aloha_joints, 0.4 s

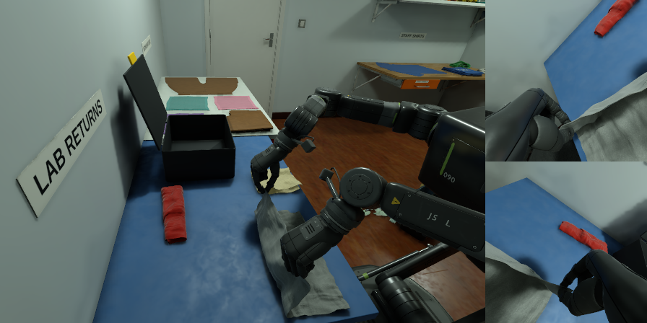R joints 100 39 -86 92 67 -71 59, 612 -149 110, -7 10 -99, 100 -1 -7, 0, tips 16 42 122, 17 54 124, 7 45 63, -10 43 56, -22 42 51. L joints 112 28 -103 89 70 -72 63, 613 120 111, -7 10 -99, -100 1 7, 0, tips 14 -42 124, 17 -54 125, 6 -45 63, -10 -43 56, -22 -41 51. Torso joints 187. Base. Camera 812 411 577, -19 -82 -53, -98 19 5
[1.960, 0.497, -1.795, 1.550, 1.218, -1.260, 1.096, 0.00, 0.014, -0.042, 0.124, 0.017, -0.054, 0.125, 0.006, -0.045, 0.063, -0.010, -0.043, 0.056, -0.022, -0.041, 0.051, 1.753, 0.678, -1.506, 1.610, 1.165, -1.247, 1.028, 0.00, 0.016, 0.042, 0.122, 0.017, 0.054, 0.124, 0.007, 0.045, 0.063, -0.010, 0.043, 0.056, -0.022, 0.042, 0.051, 0.187, 0.000, 0.000, 0.000]

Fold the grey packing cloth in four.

[1.954, 0.544, -1.793, 1.666, 1.191, -1.276, 1.171, 0.00, 0.017, -0.057, 0.118, 0.020, -0.039, 0.119, 0.006, -0.045, 0.063, -0.010, -0.043, 0.056, -0.021, -0.041, 0.051, 1.737, 0.727, -1.506, 1.724, 1.137, -1.266, 1.094, 0.00, 0.017, 0.052, 0.118, 0.019, 0.042, 0.119, 0.007, 0.045, 0.063, -0.011, 0.043, 0.056, -0.022, 0.042, 0.051, 0.187, 0.000, 0.000, 0.000]
